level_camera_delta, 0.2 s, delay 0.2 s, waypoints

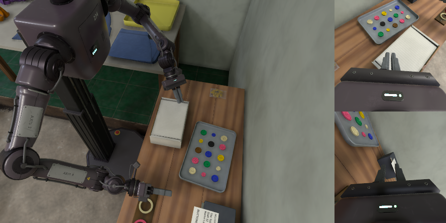R 2 888 237, 98 15 -12, 10 -94 -32, 26. L 63 867 687, 33 71 -63, -89 0 -46, 5. Base. Camera 997, 0 81 58, 100 0 0

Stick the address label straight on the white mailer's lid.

R510505466484497505500 L500501500500500500502 B500500500
